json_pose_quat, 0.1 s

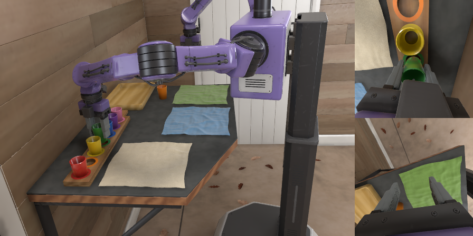R 427 -303 142, 0 0 -100, -100 -8 0, 70. L 545 369 60, 0 0 -100, 100 -2 0, 47. Base. Camera -89 1148 540, 36 -83 -42, -93 -36 -8
{"right": {"position": [0.427, -0.303, 0.142], "rotation": [0.001, 0.734, -0.679, 0.001], "gripper": 0.070}, "left": {"position": [0.545, 0.369, 0.060], "rotation": [0.002, 0.714, 0.701, -0.001], "gripper": 0.047}, "base": [0.000, 0.000, 0.000]}

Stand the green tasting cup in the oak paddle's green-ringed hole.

{"left": {"position": [0.544, 0.368, 0.058], "gripper": 0.043}}
